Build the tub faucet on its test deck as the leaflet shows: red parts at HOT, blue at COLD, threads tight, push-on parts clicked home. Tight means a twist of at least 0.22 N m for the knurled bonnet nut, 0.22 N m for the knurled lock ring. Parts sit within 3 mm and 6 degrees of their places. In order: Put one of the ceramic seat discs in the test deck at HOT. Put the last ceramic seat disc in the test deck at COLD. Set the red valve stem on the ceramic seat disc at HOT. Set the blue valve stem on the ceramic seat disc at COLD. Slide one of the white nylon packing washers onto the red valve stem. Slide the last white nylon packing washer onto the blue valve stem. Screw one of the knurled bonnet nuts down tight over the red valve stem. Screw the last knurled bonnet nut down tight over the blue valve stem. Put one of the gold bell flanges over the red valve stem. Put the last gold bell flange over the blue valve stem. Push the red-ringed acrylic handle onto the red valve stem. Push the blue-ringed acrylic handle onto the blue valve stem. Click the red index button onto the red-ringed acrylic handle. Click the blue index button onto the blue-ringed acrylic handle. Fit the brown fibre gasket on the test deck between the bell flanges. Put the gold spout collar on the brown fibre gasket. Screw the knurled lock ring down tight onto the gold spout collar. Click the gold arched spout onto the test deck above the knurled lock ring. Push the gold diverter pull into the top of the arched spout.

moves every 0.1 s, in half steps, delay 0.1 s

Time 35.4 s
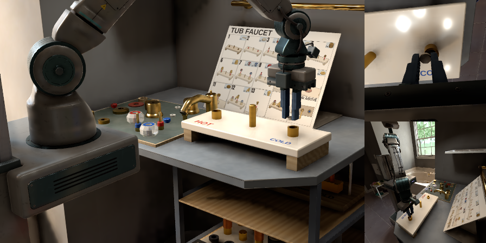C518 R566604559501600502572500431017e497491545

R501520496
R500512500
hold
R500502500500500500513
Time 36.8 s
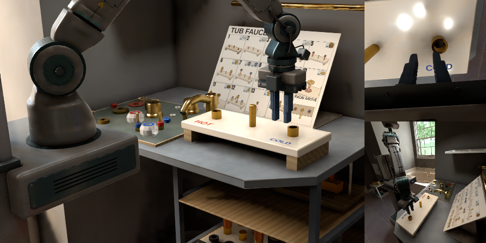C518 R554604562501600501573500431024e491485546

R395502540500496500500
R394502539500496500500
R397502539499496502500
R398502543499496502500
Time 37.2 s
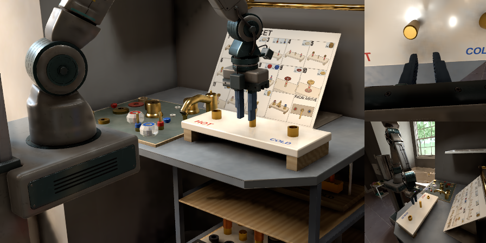C518 R533604571501600501575500434024e479478550

R399500548499496502500
R403500554499496502500
R406502559500496500500
R411502565500496500500
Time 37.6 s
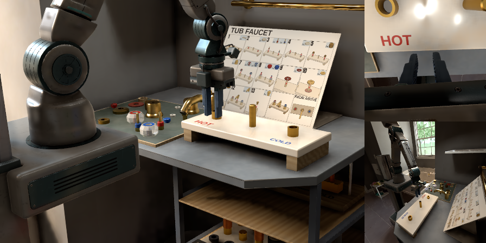C518 R513604581501600501577499436024e469474554

R415502573500496503500
R422502581500496503500
R427502585499496502500
R431502588500494500500
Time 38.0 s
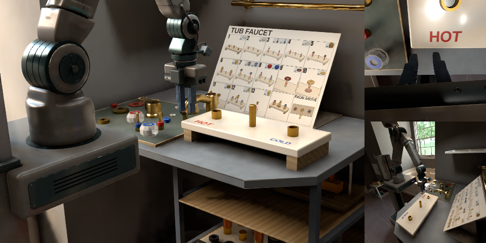C518 R497605597500600500578500438024e461474562

R433502590500494500500
R437502588
R443502583500496500500
R458512561
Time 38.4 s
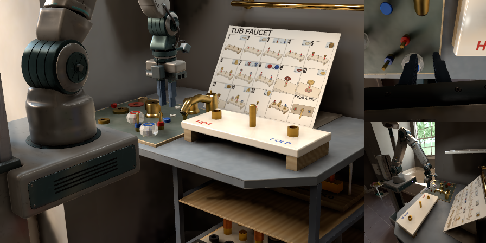C518 R484605615501600500580499440024e455476571

R475518536
R491514515
hold
R500500500
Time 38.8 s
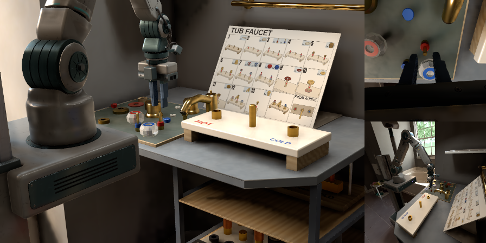C518 R480608620501600500581499441024e454478575

hold
R500502500
R500516500
R500532500499498502500
R501540498
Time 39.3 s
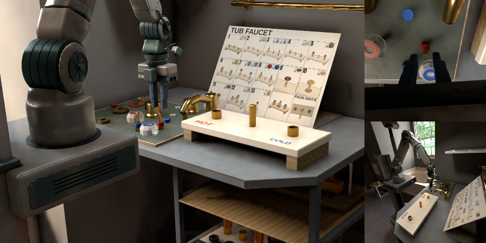C518 R480611620500600500581500441024e456480576

R500538500
R498530499
R498524499
R500516500
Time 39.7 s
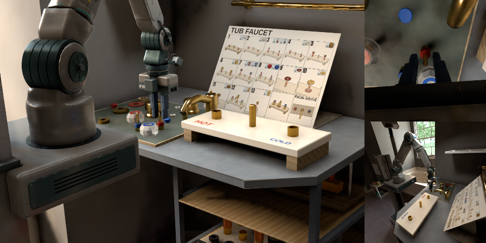C518 R480617620500600499581500442024e458484580

R500512500
hold
hold
hold
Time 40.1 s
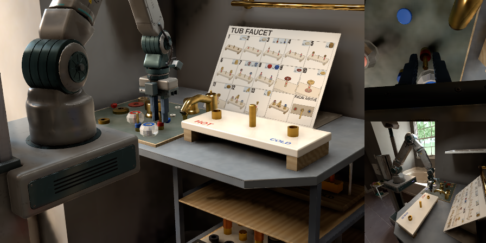C518 R480619620500600500581500442024e458485581

R500498500502500501476
hold
R501500498
hold
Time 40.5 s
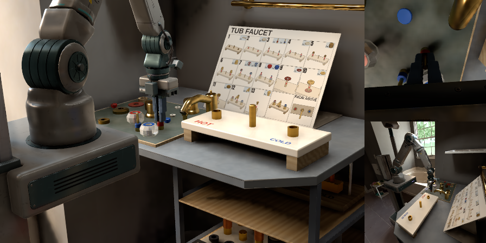C518 R480619620499600500581501442007e459484581

hold
hold
R507478498500502500500
R518456494
R542446482500504500500
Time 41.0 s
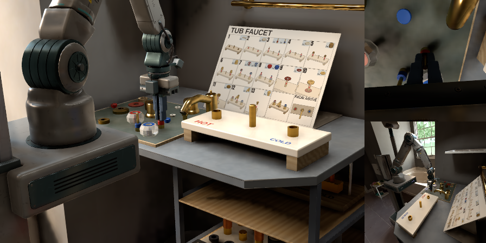C518 R482615620499600500581501441007e458482578

R565450472498508499500
R580452466498510499500
R584452464500510500500
R584452464500510500500
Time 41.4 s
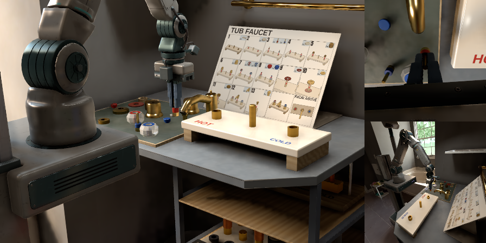C518 R496605613500600500577500436007e462478570

R584454464500510500500
R579456467500508500500
R570460468500506500500
R553478478500506500500
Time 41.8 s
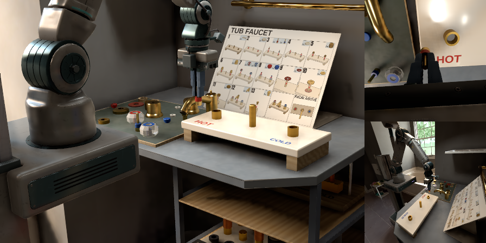C518 R512596606499600500573500432007e466476563

R537496485
R516506492
hold
R500500500
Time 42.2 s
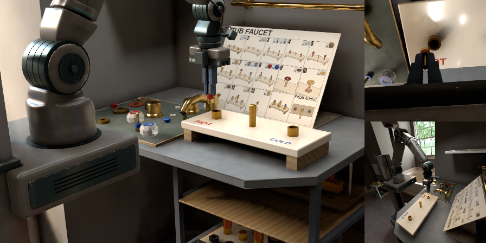C518 R517595604499600500572500431007e468477562

hold
R503500500
R513508493
R525518484500502500500
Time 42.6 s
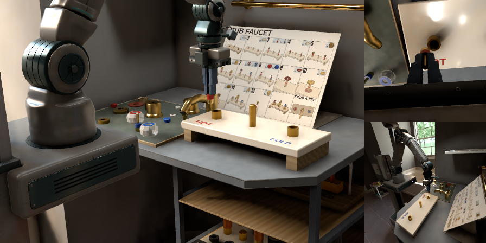C518 R518596604500600500572500431007e469477563

R522524484
R513526490
R502522497
R500518500
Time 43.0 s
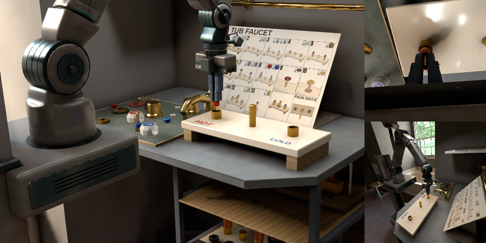C518 R521601602499600500571500430007e472480564

R500510500
hold
hold
R500506500
R500512500
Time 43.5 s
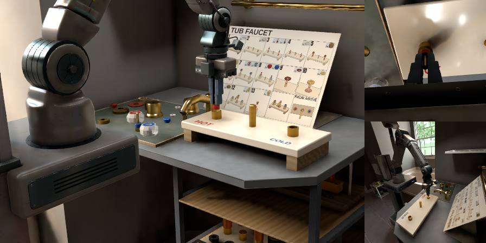C518 R521602602500600500571500430007e473480564

R500512500
R500508500
hold
R500502500498500499518
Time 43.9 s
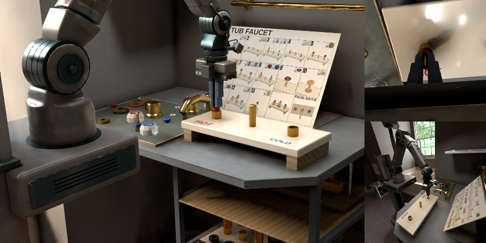C518 R521605602499600500571500430007e474481565

hold
hold
hold
hold
hold
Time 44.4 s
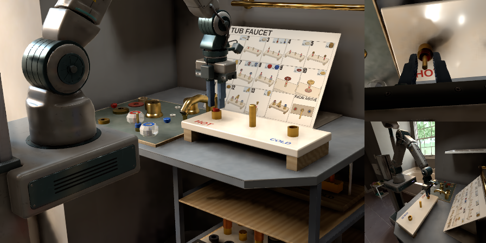C518 R521605602500600499571499430025e474481566

R500470500
R492444501502498501500
R459440511503494500500
R422462523500492500500
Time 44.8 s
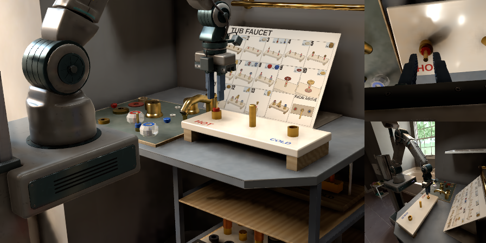C518 R518596602500600500573500431025e469477562

R399490533498490499500
R391512532500488500500
R391524529500488500500
R390526531500488500500
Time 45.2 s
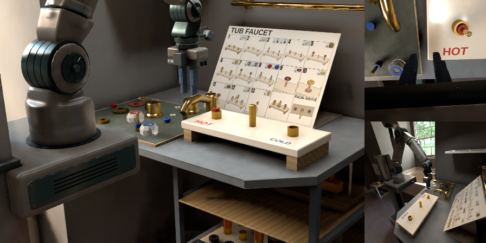C518 R497597609501600500578500437025e459473563

R390526531499488502500
R393526531499488502500
R395526530500488500500
R401526529502490501500
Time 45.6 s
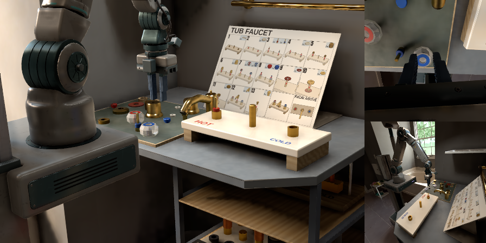C518 R475602615501600500583499444025e451473568

R424528522502492501500
R455528513
R481518505500498500500
hold
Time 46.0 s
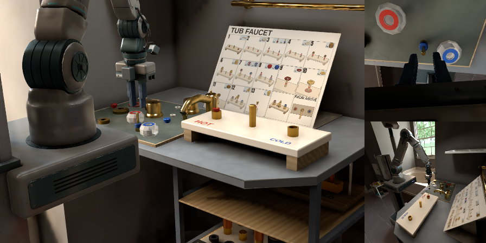C518 R464608619500600500585500447025e448475573

R500500500
hold
R500502500
R500516500
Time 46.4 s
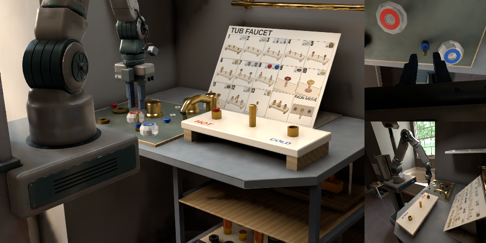C518 R464608619500600500585500447025e448475573

R500532500
R500540500
R500538500
R501532498
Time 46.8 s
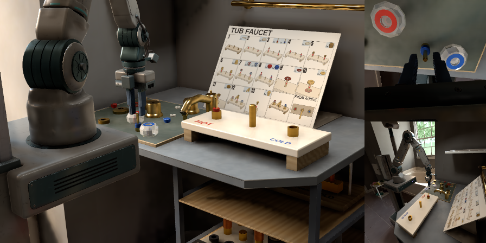C518 R464615619500600500585500447025e449479578

R500524500
R500516500
R500510500
hold
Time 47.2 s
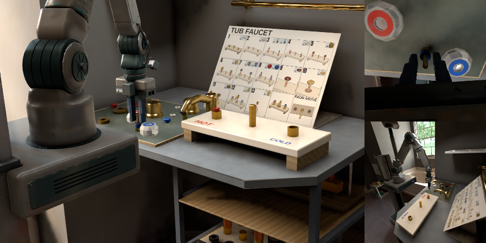C518 R464619619500600500585500447025e450482581

hold
hold
R500500500500498500475
hold
R500500500500500500500
